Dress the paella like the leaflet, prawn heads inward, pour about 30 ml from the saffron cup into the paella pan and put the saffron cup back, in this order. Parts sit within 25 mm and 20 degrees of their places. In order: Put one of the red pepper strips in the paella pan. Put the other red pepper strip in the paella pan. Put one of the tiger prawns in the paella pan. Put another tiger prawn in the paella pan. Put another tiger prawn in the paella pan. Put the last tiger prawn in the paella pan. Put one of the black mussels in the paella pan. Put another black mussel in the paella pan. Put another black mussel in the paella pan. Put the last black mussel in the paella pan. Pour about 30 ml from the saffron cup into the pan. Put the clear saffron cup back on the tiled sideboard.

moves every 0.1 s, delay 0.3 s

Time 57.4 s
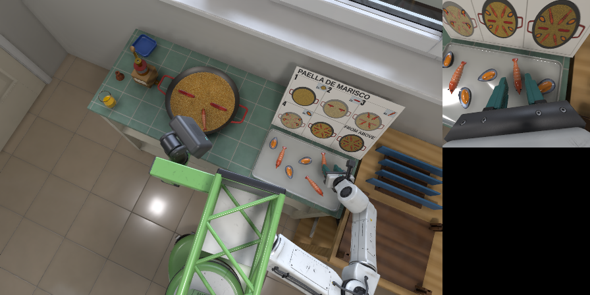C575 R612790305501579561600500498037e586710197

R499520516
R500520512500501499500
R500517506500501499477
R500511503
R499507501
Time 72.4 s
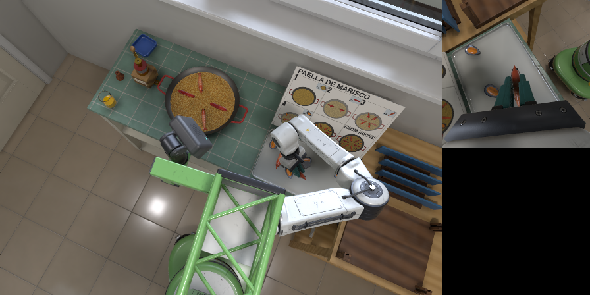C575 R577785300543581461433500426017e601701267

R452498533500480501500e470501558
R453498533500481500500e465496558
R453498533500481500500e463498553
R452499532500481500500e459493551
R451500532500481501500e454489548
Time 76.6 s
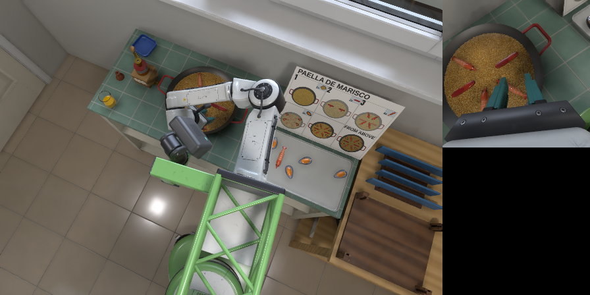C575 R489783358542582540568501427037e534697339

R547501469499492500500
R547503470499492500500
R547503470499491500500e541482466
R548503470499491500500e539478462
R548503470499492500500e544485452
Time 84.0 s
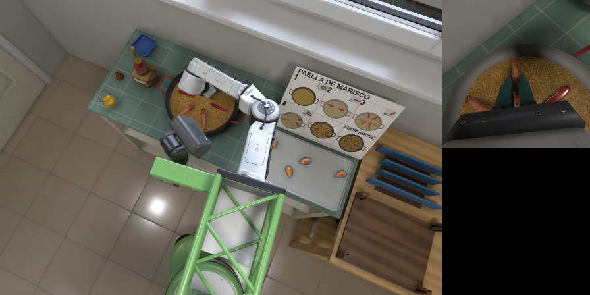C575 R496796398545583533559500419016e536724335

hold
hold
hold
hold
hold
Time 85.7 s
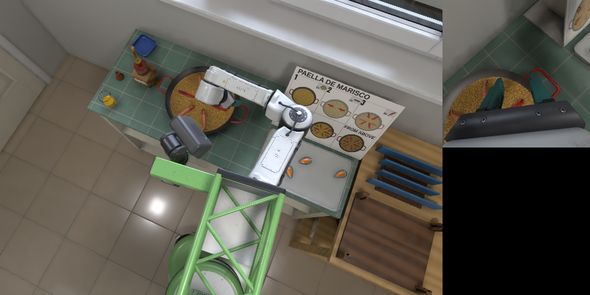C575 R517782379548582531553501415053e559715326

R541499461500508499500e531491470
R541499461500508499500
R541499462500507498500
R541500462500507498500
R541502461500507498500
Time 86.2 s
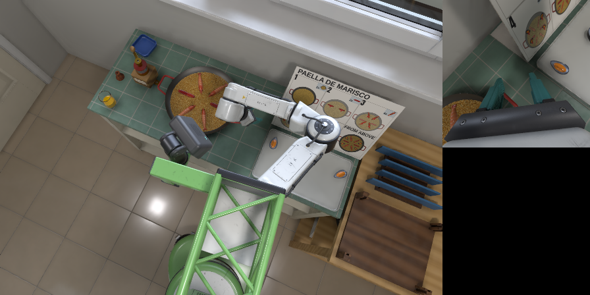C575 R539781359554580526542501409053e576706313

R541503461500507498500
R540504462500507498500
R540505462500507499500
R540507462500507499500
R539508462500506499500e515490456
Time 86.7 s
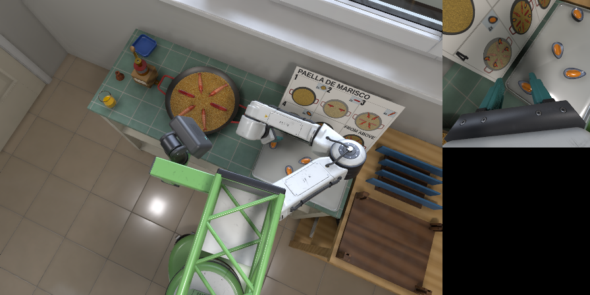C575 R561782339560578519530500405053e591703293

R538510464500504499500e512489458
R534511466500503499500
R527509474
R518507483e504503472
R510504491e503505482
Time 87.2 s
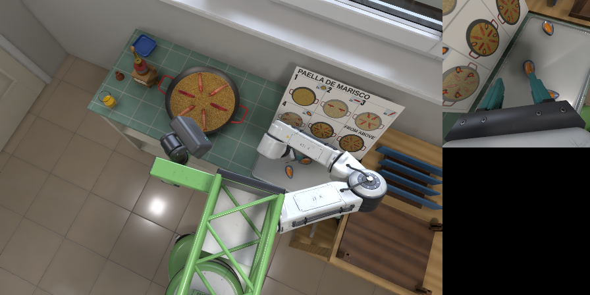C575 R581787320562577513521500402053e600699270

R504502496
R501500499
hold
hold
R500500500
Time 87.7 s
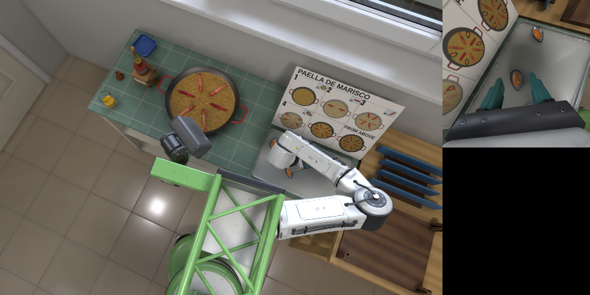C575 R588790313563577513520500402053e602699258

hold
R502502501
R505504502
R510510503500500502500
R515518504499501505500
R515522504499500506500
R511520503
R506516501500500501476
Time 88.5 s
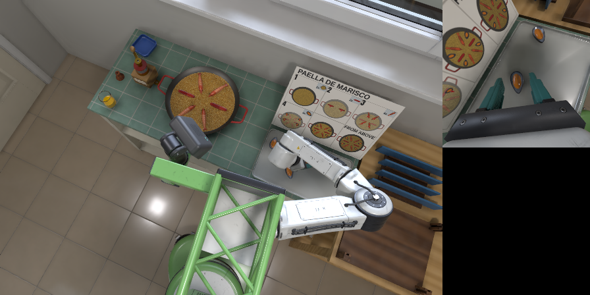C575 R591792314562577513520500402053e602700257

R503511501
R501506500
hold
hold
hold
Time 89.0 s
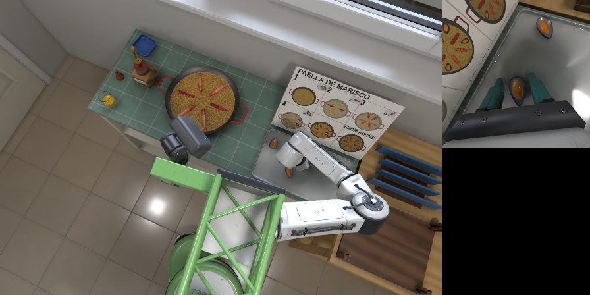C575 R596801315558581511519500402053e602705255

R500500500500500501493
hold
R500500500500500500500
hold
R499498500
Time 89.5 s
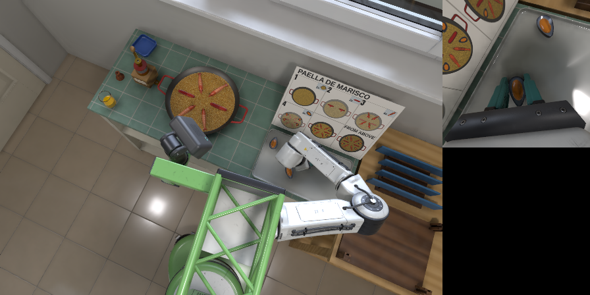C575 R596802315558581512519500402033e602705254

R499494500
R500486500
R500477500
R500474500
R500476500e500480498
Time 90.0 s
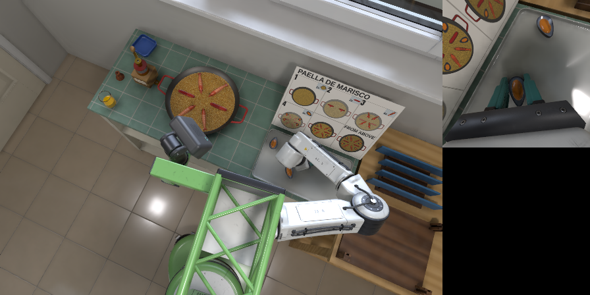C575 R595801315558581512519500402033e602705254

R500483500e500484500
R500492500
hold
hold
hold
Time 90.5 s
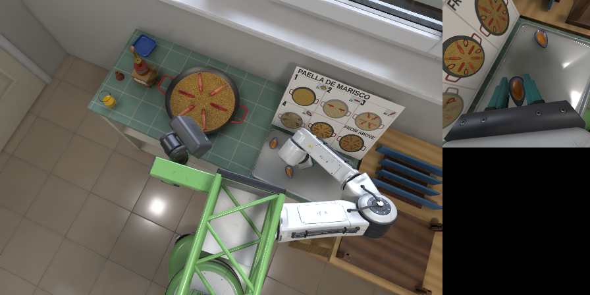C575 R595790315558581512519500402033e602695253

R495497505
R487495511
R476493521
R467492529
R461491535500501500500
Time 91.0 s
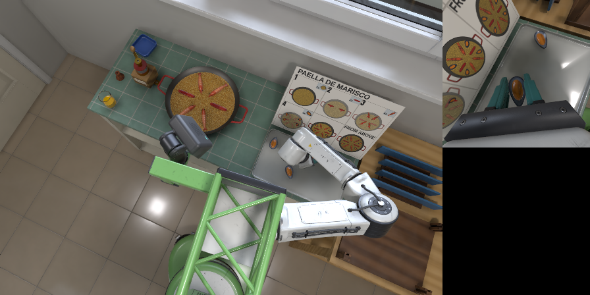C575 R595789316558581512519500402033e602695254

R459490537
R457491538500502500500
R457492538e479511557
R457493538500502500500e476508556
R458493538e472507553
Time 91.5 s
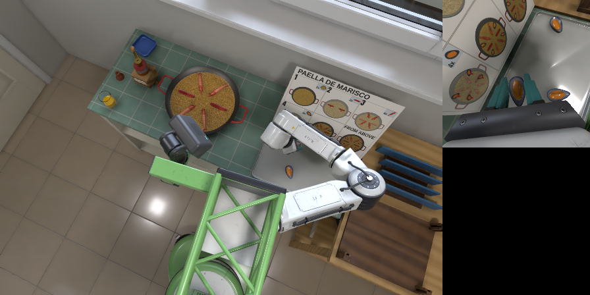C575 R578785331558581511518500402033e599701274

R458494538500501500500e469495553
R457496538500501500500e464494552
R457496538e460492549
R457497538500502500500e459493545
R457498538e458498540
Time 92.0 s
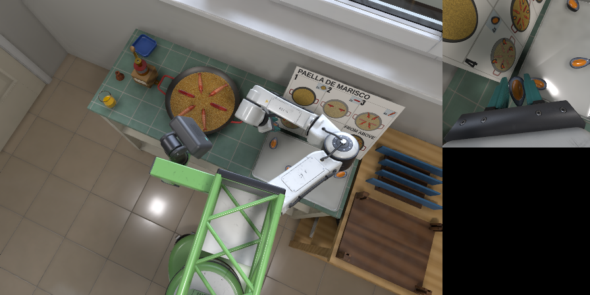C575 R557781348558581509515500401033e585704302

R456499538501501500500
R457501538501501500500
R458505538
R459512536500501501500
R463520533
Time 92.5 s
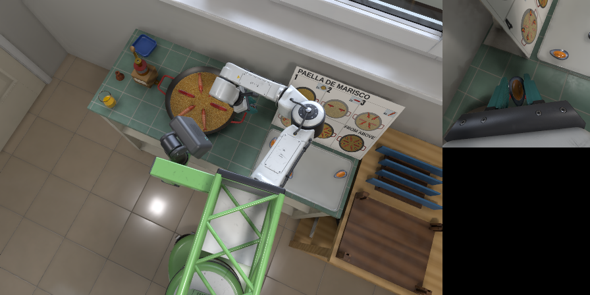C575 R532780370559581507513500401033e563702325

R474528523501500500500
R486531512
R496526505
R500517502500500500519
R500510500
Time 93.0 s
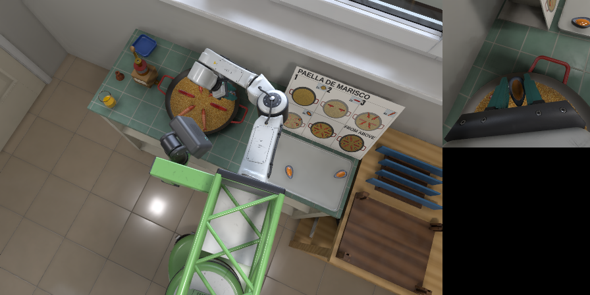C575 R512788387559581506510499401033e539711337

R500506500
hold
hold
R500500499
hold
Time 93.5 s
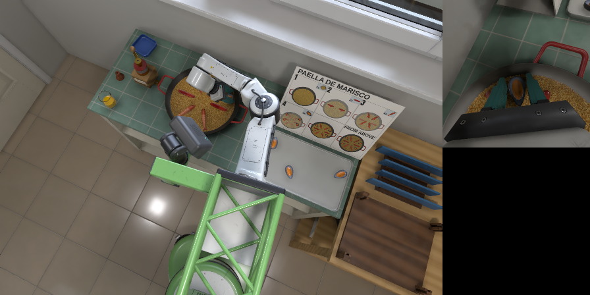C575 R511797388559581506511500401042e535716337

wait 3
R500492500
R501483499
R506471495
R513463490
R524466481500499501500
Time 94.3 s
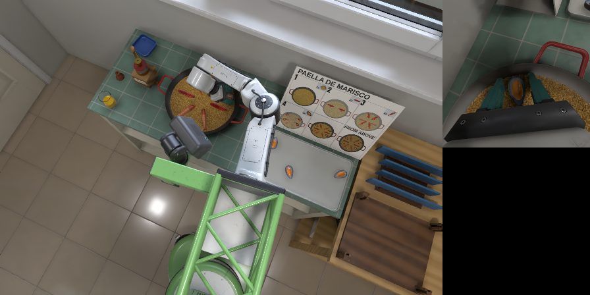C575 R511796388559581506511500401052e536716337

R534476472
R540486467500499502500
R542493466499498502500
R543498465499498502500
R543500465499498503500
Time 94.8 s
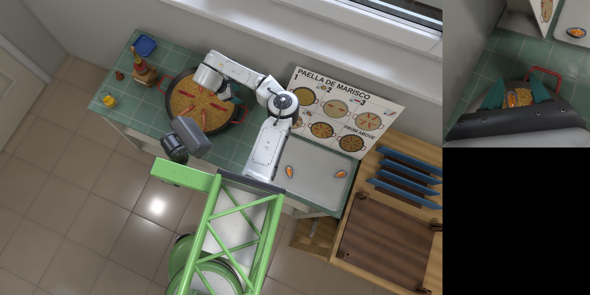C575 R521781381558581507512500401052e551705332

R542501465499498503500
R542502465499497503500
R542503465499497502500
R543503465499498502500
R543503465499498503500
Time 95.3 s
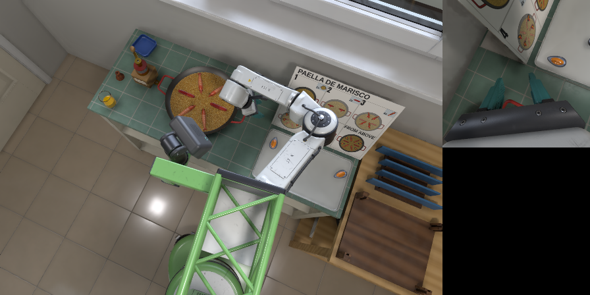C575 R541779365554584509515500401052e575700315

R542504465499497503500
R542504465500497503500
R542504466500497502500
R542504465499497502500
R542505465499498503500
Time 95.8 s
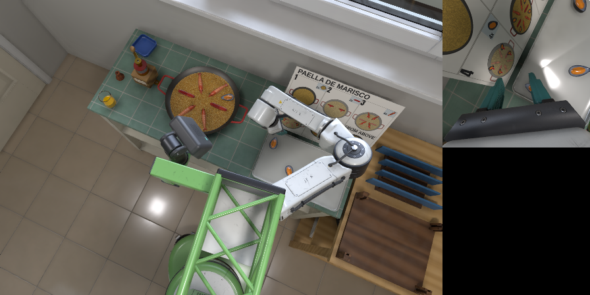C575 R566781345549587510521500402052e593695290

R543505465499498503500
R542505466499497503500
R542505466499497502500
R542506465500498502500e498489453
R542506465500498503500
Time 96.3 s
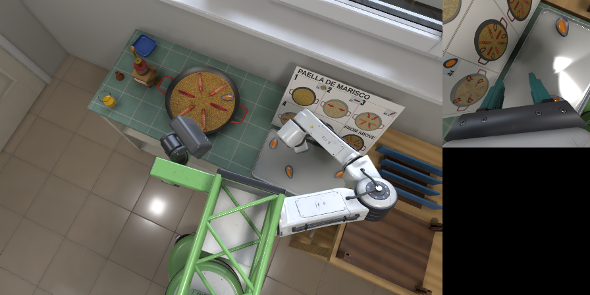C575 R588784327544589512526500403052e601690260

R542506465499498502500
R541507467499498502500
R538507469
R531505475
R521504482
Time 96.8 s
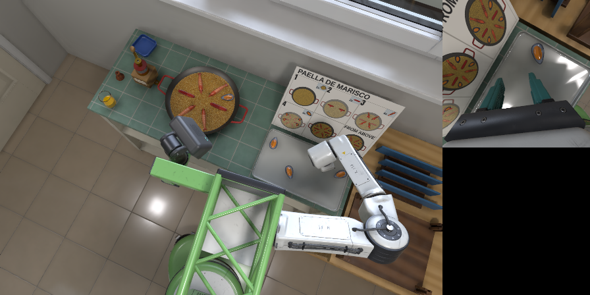C575 R610787310540591512530500405052e600686236

R512502491
R505501495
R501500499
hold
R500500500
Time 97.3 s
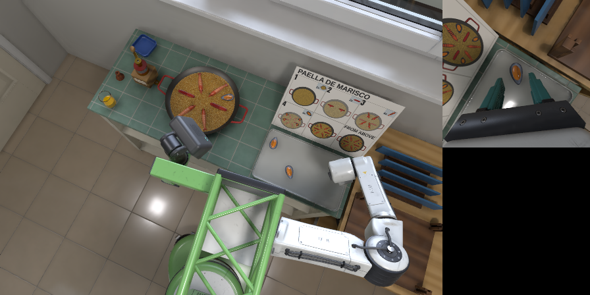C575 R624790298539591512531500405052e598686225

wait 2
R503503501
R507507503500499500500
R513514506500498500500
R517520508500498500500e505515512
R514521507
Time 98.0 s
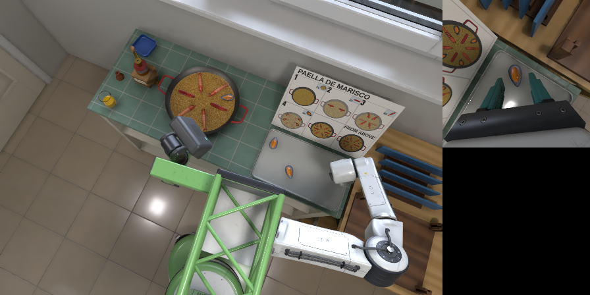C575 R626791298539591512531500405052e598687225

R509518504501499500477
R504513502
R502509500
hold
hold
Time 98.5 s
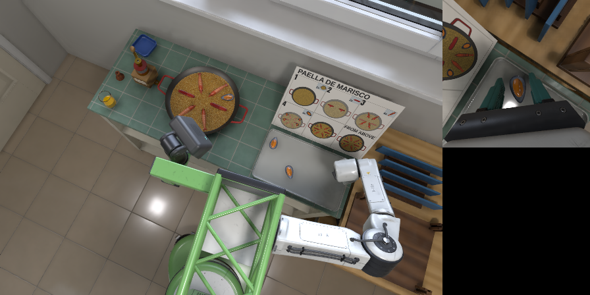C575 R632801301538591514534500406052e600694230

R500501501500500500500
hold
hold
hold
R500500500500500500493
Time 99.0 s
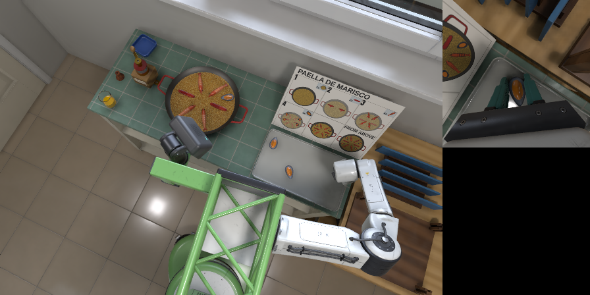C575 R632802301538591514534500406033e600696230

R500499500500500500504
R500496500
R499491500
R499482500
R500475500
R500474500
R500479499
R500487500
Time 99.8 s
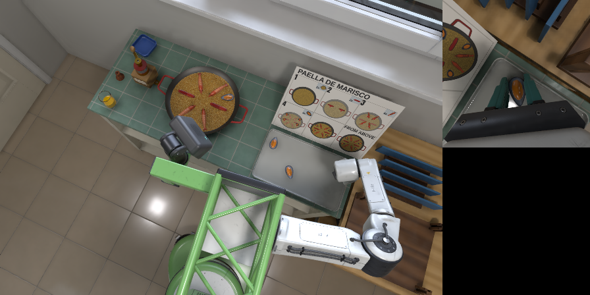C575 R632799301539591514534500406033e600693229

hold
hold
hold
R493498503
R483496508500499500500
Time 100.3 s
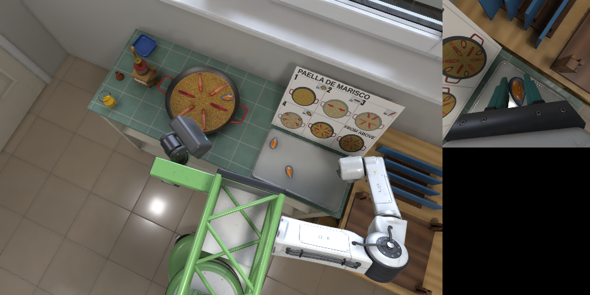C575 R632790301538591514534500406033e599687228

R470494514500497500500
R460494519500495500500e502493515
R453493522500491500500e502492517
R450494524500486500500e502494518
R451495523500483500500e502496517
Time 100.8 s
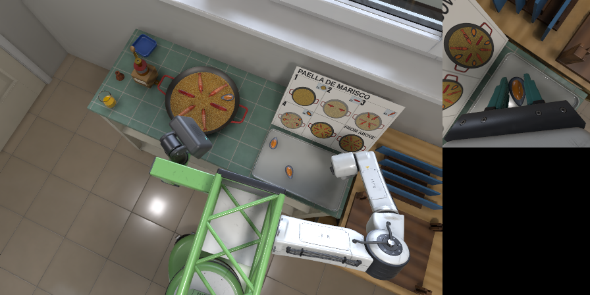C575 R623788305538591515536500407033e599686229

R454496522500482501500e502497517
R459497520500481501500e502497515
R462498519500480500500e502498515
R464498517500480500500e501498516
R464498517500480500500e500498519
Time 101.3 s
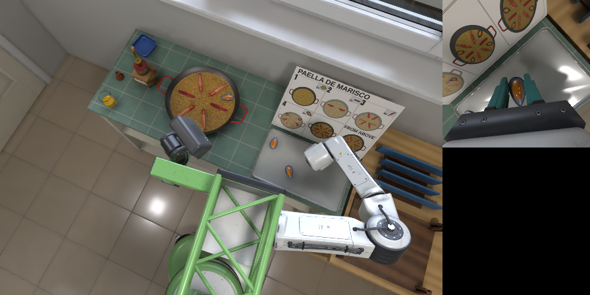C575 R599785317532591525560500420033e600683238

R464498517500480500500
R464498517500480500500
R464498517500481500500
R463499517500481501500e499498525
R464499516500480501500
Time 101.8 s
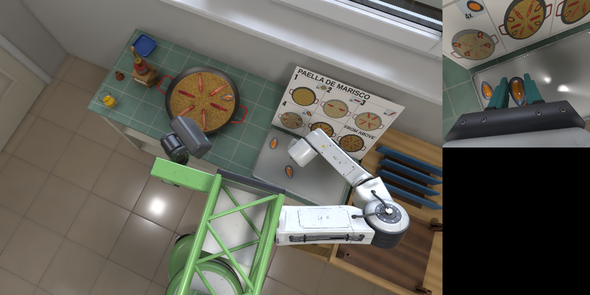C575 R579785326522591534584500446033e601682247

R464499515500480500500
R464499516500481500500
R463499516500481500500e495499530
R464499516500480500500e494496530
R464499515500480501500e493497529
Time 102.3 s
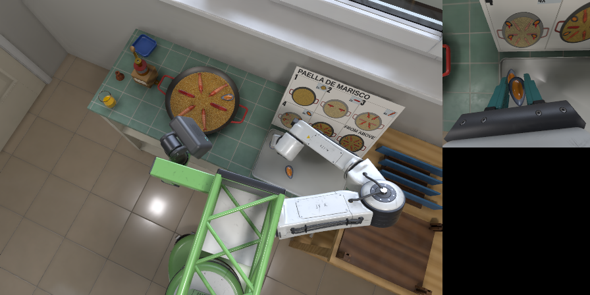C575 R560784334509591540598500479033e600681260

R464499515500481501500e491497531
R463499515500481500500e491497531
R463500515501480500500e488497533
R464500515501480500500e487497532
R465499515500481500500
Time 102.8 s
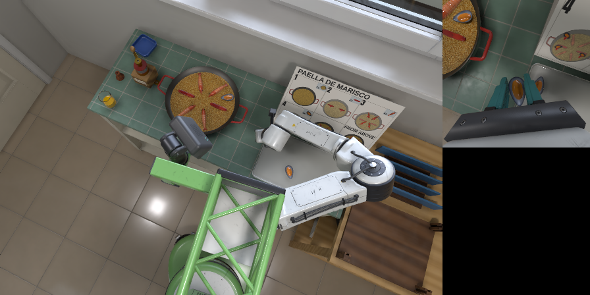C575 R541784342494591540599500514033e596680276

R464499515500481500500
R464499515500480500500
R463500514500480501500
R464500514500481501500e480500530
R464500514500481500500e481503528
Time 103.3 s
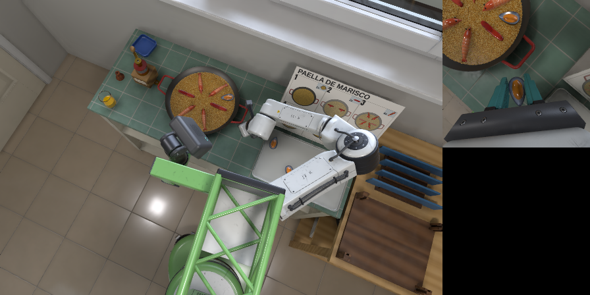C575 R522784350481591536588499548033e589679293

R464500515500480500500e482508526
R464500514500480500500
R465500514500480500500
R465500514500481501500
R465500514500481501500
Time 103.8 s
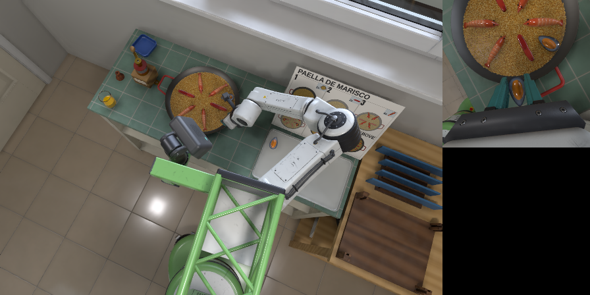C575 R503784357469591526565500576033e579680308

R465500513501480500500
R465500513501480500500
R464500514501481500500
R462501515500481500500
R459501517500481500500
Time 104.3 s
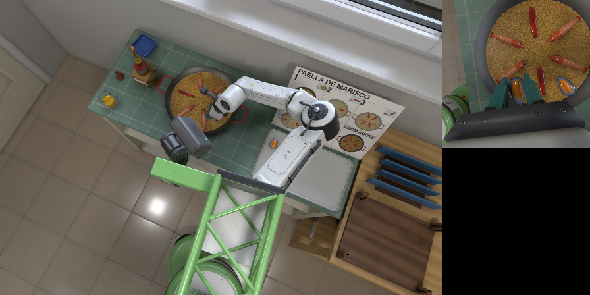C575 R486784364462591515538500593033e571691318

R454502519500482500500
R451503520501484500500
R449506521501487500500
R452511521501491500500
R464518516500495500500
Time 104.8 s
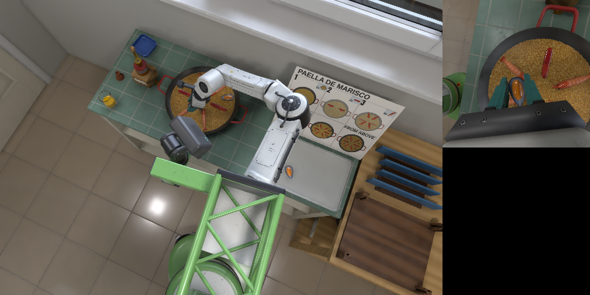C575 R463785373459591500501500600033e555703330

R478522511
R490520506
R496515502501500500519
R500510500
R501507499
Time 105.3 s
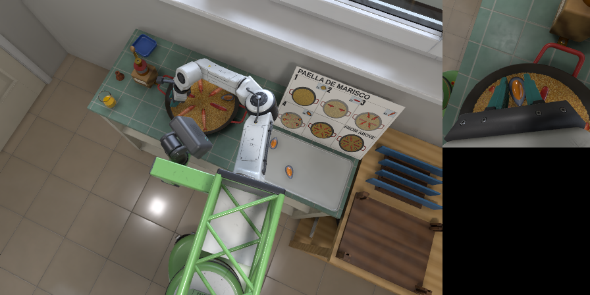C575 R444793381459591495489501599033e533713338

R501503500
hold
hold
hold
hold
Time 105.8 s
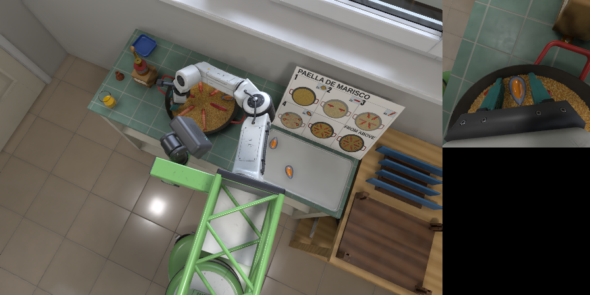C575 R443798381460591496489500599052e531717338

hold
R500491500
R502482498500501500495
R512473493500502500500
R524470487500505500500
R536475482500510501500
R541485479499515502500e547474482
R540493480499518502500e542475481
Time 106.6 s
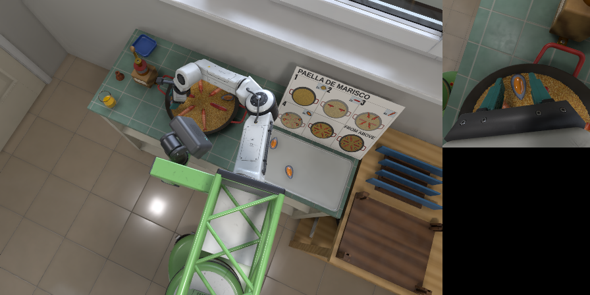C575 R444793381459591496490500600052e534712338

R535495483500520502500e535476481
R531496484500520502500e529478482
R531497485500520502500e523477483
R530498485500519501500e521475483
R531497486500519501500e517472484
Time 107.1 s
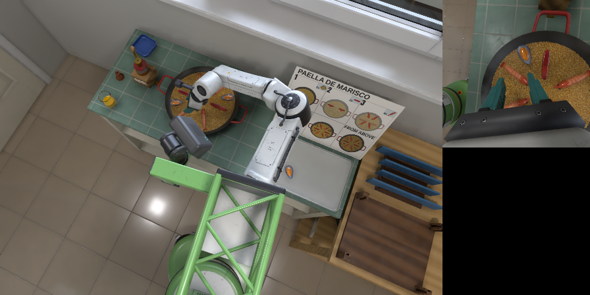C575 R464783371458590508518499598047e556698330

R531497486500520501500e513470485
R531498486501520502500
R531498486501520502500
R532499485501520501500
R532499485500520501500
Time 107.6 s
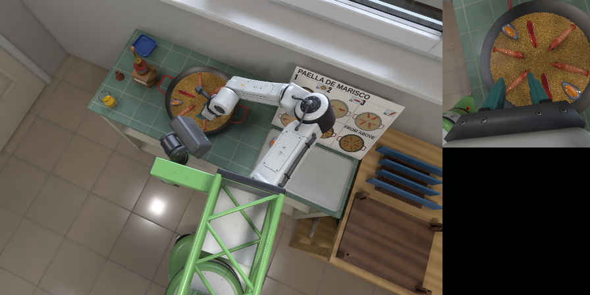C575 R481782364461589523551500586047e566684321

R531499486501520501500
R532499486501520501500
R532499486501520500500
R532500485501521500500e525514471
R532501485502520500500e522515471
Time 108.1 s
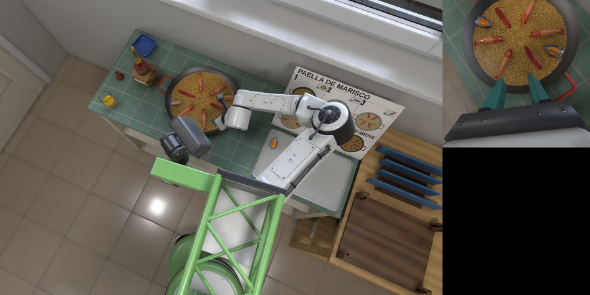C575 R498782356469587538578500563047e577680310

R532501485502520500500e521515470
R532502485502520500500e519515470
R532502485501520500500
R533503484501520500500
R533503484502520500500
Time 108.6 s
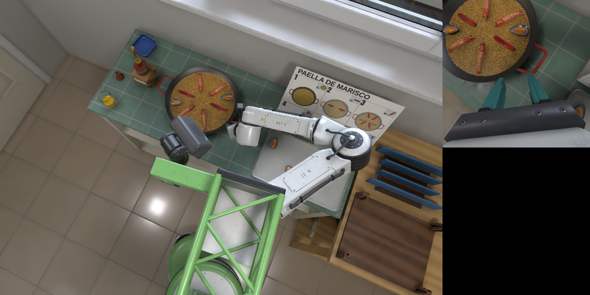C575 R513782350483586548594500534047e590688295

R533504483502520500500e512514469
R534505483502520500500e510513470
R537507481501520499500e509512469
R542509479501518499500e509509461
R544511477501515499500e509505456
